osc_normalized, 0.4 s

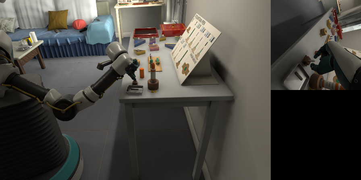R 663 -268 47, 39 -16 -91, 38 93 0, 9, tips 15 30 124, 15 64 126, 7 44 74, -10 40 66, -21 39 60. Base. Camera 330 -1005 506, 34 76 -56, 89 -45 -6

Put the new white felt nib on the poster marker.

[0.000, -0.002, -0.029, 0.000, 0.000, 0.000, 0.85, 0.000, 0.016, 0.000, 0.003, -0.018, 0.000, 0.000, 0.000, 0.000, 0.000, 0.000, 0.000, 0.000, 0.000, 0.000, 0.000, 0.000, 0.000]
